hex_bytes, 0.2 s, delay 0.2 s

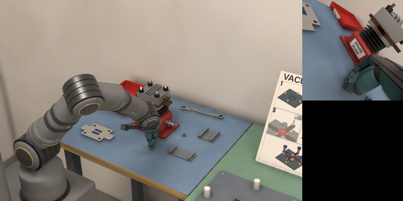R -33 1014 1386, 0 100 0, 22 0 98, 10, tips 13 24 104, 12 55 105, 6 37 58. Camera 1847, -2 52 85, 100 4 0

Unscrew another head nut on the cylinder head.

7FC8196BB800800838E068008008008008008007FA7FF813
